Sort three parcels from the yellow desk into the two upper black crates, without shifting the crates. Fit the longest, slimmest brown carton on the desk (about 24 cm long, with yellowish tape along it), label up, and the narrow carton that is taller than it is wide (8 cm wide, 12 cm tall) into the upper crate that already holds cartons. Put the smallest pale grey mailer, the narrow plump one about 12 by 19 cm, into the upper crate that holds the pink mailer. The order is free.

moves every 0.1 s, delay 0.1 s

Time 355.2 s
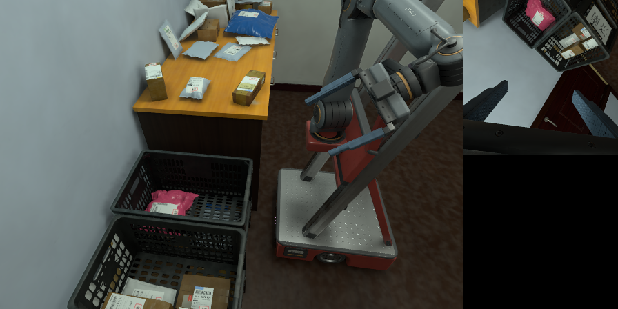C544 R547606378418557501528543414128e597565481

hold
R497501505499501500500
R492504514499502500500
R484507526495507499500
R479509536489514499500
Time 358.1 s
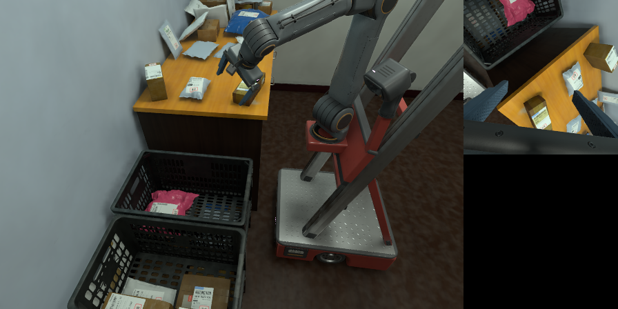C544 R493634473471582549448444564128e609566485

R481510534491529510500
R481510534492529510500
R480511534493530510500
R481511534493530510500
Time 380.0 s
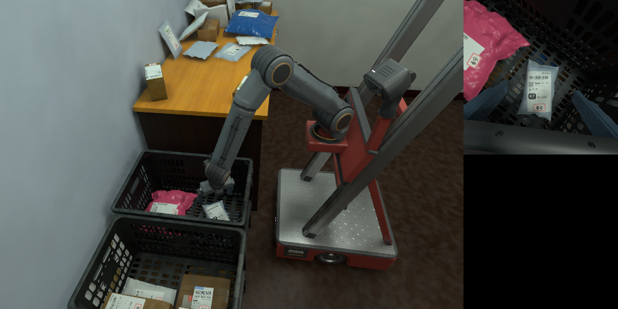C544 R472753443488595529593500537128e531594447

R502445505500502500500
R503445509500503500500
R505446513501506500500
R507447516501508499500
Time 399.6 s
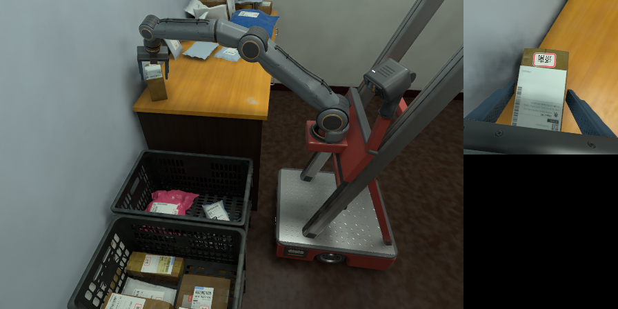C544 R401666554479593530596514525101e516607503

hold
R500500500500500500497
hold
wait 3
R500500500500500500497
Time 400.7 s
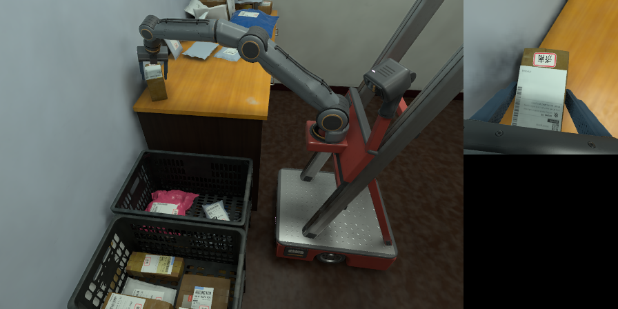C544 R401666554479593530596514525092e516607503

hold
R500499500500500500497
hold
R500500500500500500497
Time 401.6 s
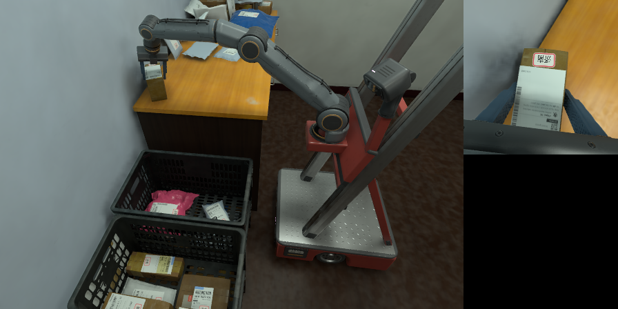C544 R401666554479593530596514525083e516607503

R505500498
R509500496
R511501496500500500497
R511501496
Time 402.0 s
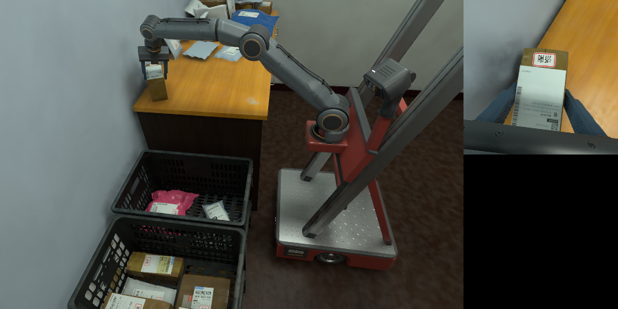C544 R403666554479593530596514525083e519603502

R507501497499500500497
hold
hold
R500501500500501500500
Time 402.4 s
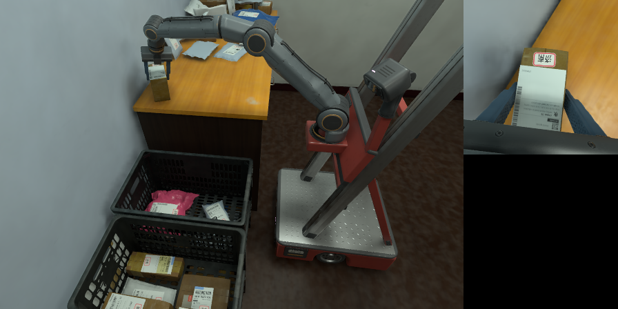C544 R405666553479593530596514525082e521601502

R500501500500501500497
hold
hold
R500501500499500501511
hold
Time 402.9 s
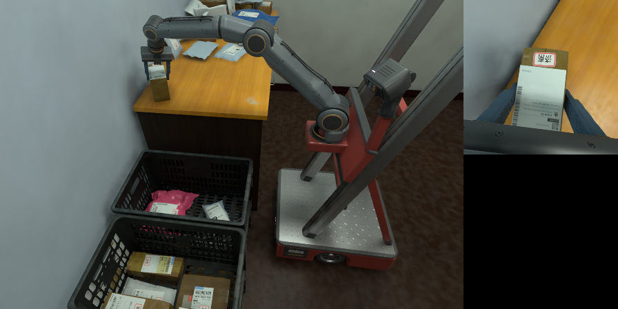C544 R405665553479593530596514524081e521601501

R500501500500500500500
hold
hold
hold
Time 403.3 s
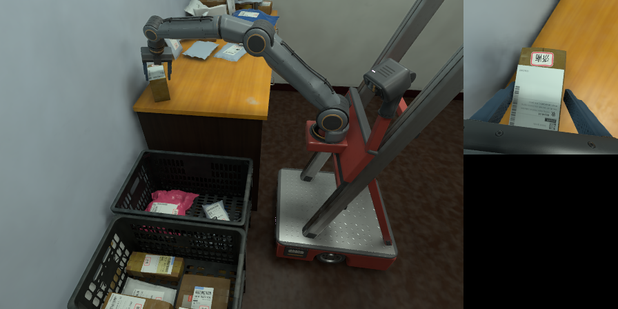C544 R405666553479593530596514525092e521601501

R499500501500500498500
R499499504501500494500
R498500507503500492500
R498500508503500491500
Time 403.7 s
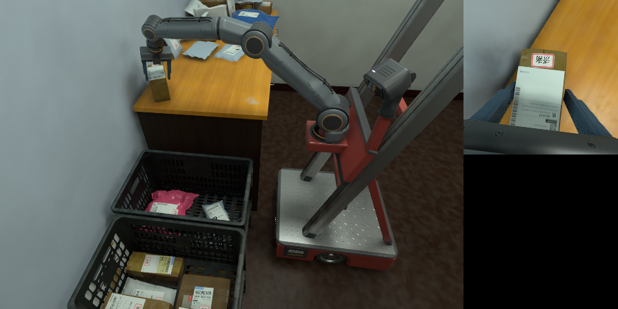C544 R405666553483594531596510525092e518604502

R499500506502500493500
hold
hold
hold
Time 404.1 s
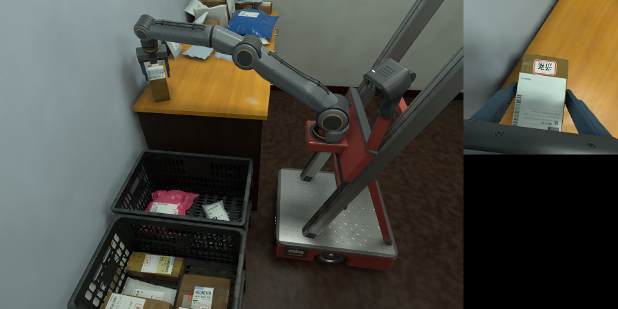C544 R405665556491594533597500525092e511615504

hold
R500500500500500500496
hold
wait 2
R500500500500500500496
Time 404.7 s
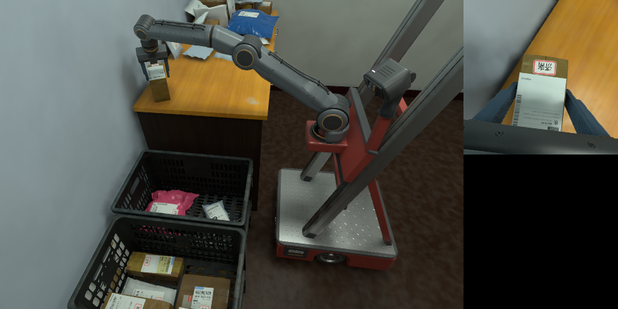C544 R405666556491594533597500525088e511615503

hold
R500500500500500500496
hold
R500499500500500500496
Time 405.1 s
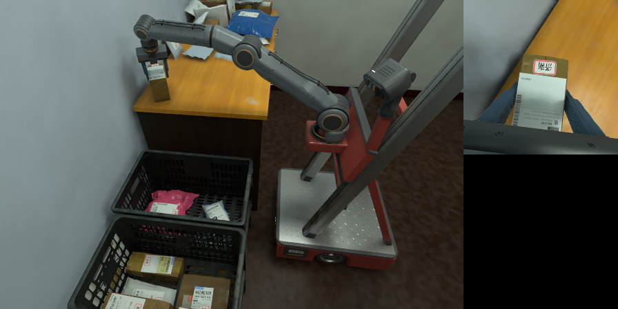C544 R405666556491594533597500525080e511615503

hold
R500499500501500500496
hold
R502495499
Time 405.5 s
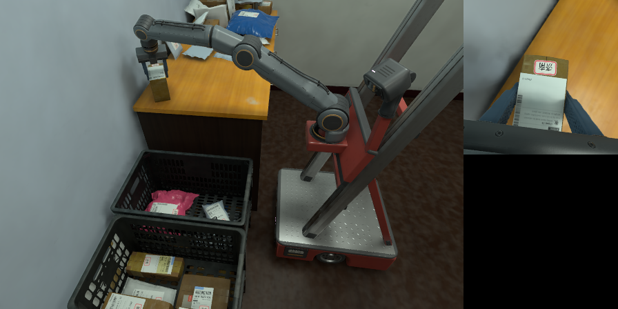C544 R405666556491594534597500525076e511615503

R506488498
R510477496
R514469494
R514468494
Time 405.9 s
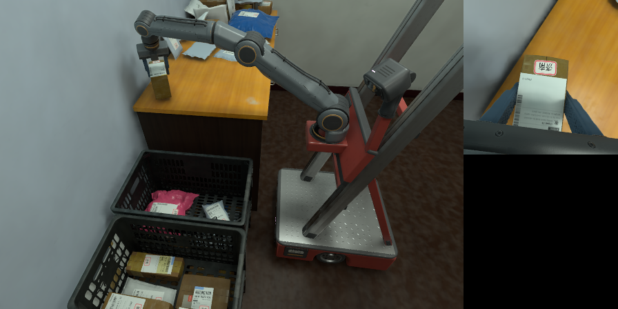C544 R408658554491594534597500525076e515609502

R511473495
R507484497
hold
hold
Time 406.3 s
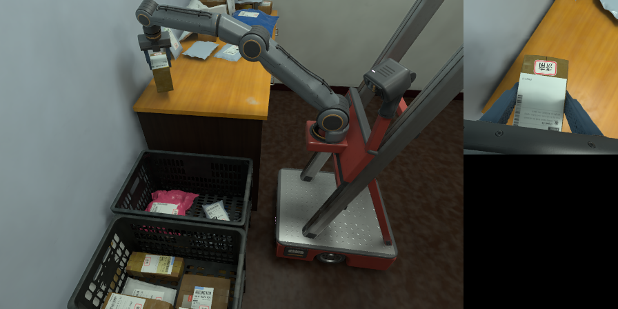C544 R412650553491594534597500525076e517605501

hold
hold
R502491494499500500500
R504484486499499500500
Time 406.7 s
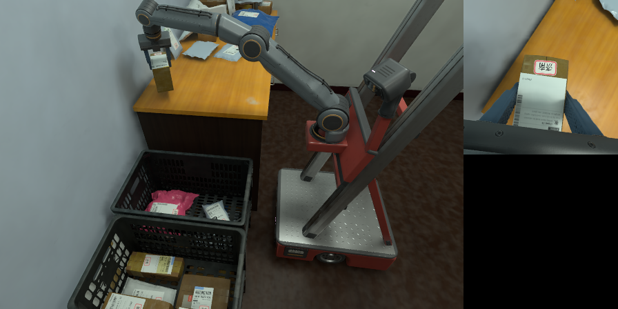C544 R412650552492594534597500525076e517605501

R507485470500497500500
R510493456500494500500
R511499447500491499500
R512505446500490499500
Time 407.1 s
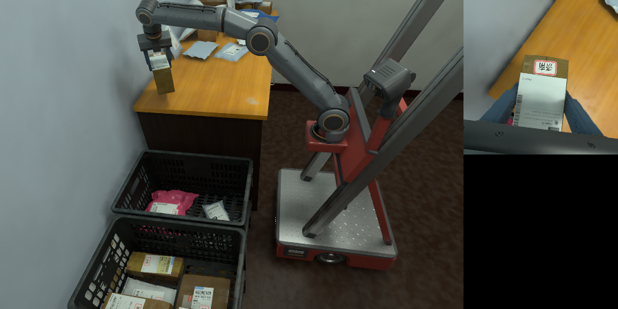C544 R416646536489594534595500533076e526594493

R512510446500490499500
R512510446499490499500
R512512447499489499500
R512514447500489499500
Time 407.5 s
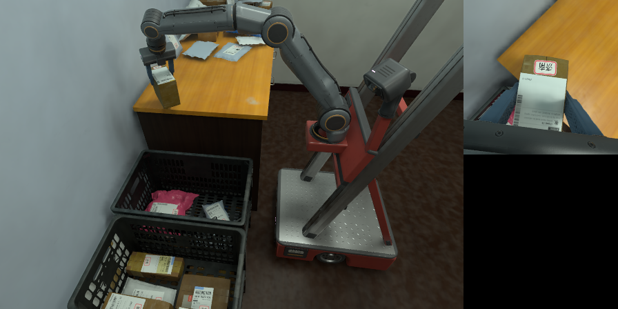C544 R421652514485594532588498547076e536584483

R512514447500489499500
R511515448499490499500
R511516448499490499500
R512517448500490499500
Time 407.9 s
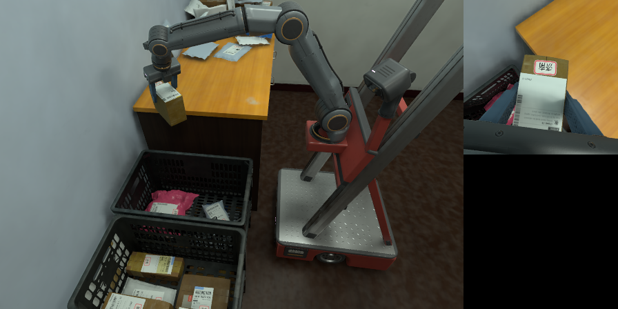C544 R425658494481594530581498558076e542580478

R512517448500489499500
R512517449500489499500
R511518449500490499500
R511518448500490499500
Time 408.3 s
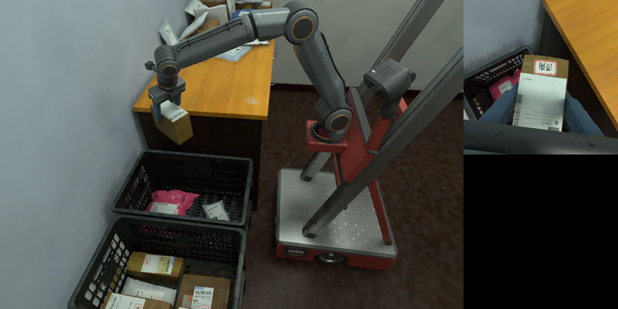C544 R430666472478593528571496570076e547578471

R512518449500489499500
R512518449500489499500
R512519449500489499500
R511520449500490499500
